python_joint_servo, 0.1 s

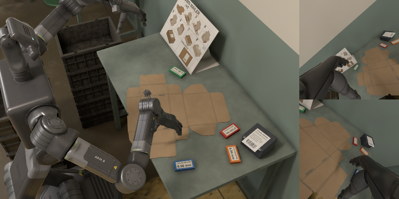R joints 51 41 -57 107 39 -90 62, 477 -188 142, -17 3 -98, 97 -17 -17, 96, tips 15 -12 123, 21 106 124, 4 106 125, -13 107 122, -28 104 102. L joints 105 32 -61 99 73 -108 60, 470 125 509, 0 0 -100, -100 0 0, 96, tips 15 12 123, 21 -106 124, 4 -106 125, -13 -107 122, -28 -104 102. Torso joints 372. Base. Camera 72 -1005 1415, 25 60 -76, 91 -41 -3
right.servo_j([0.890, 0.708, -0.997, 1.867, 0.682, -1.573, 1.087])
right.gripper.move(0.096)
right.move_thumb(0.015, -0.012, 0.123)
right.move_index(0.021, 0.106, 0.124)
right.move_middle(0.004, 0.106, 0.125)
right.move_ring(-0.013, 0.107, 0.122)
right.move_little(-0.028, 0.104, 0.102)
left.servo_j([1.827, 0.551, -1.068, 1.727, 1.267, -1.892, 1.041])
left.gripper.move(0.096)
left.move_thumb(0.015, 0.012, 0.123)
left.move_index(0.021, -0.106, 0.124)
left.move_middle(0.004, -0.106, 0.125)
left.move_ring(-0.013, -0.107, 0.122)
left.move_little(-0.028, -0.104, 0.102)
torso.move(0.372)
base.move(0.000, 0.000, 0.000)

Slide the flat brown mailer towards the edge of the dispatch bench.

right.servo_j([0.884, 0.704, -1.001, 1.852, 0.675, -1.558, 1.083])
right.move_thumb(0.015, -0.011, 0.124)
right.move_index(0.021, 0.105, 0.125)
right.move_middle(0.004, 0.105, 0.125)
right.move_ring(-0.013, 0.102, 0.122)
right.move_little(-0.028, 0.101, 0.104)
left.servo_j([1.812, 0.587, -1.118, 1.738, 1.278, -1.820, 1.017])
left.gripper.move(0.094)
left.move_thumb(0.015, 0.005, 0.124)
left.move_index(0.021, -0.099, 0.125)
left.move_middle(0.004, -0.099, 0.125)
left.move_ring(-0.013, -0.100, 0.122)
left.move_little(-0.028, -0.099, 0.105)
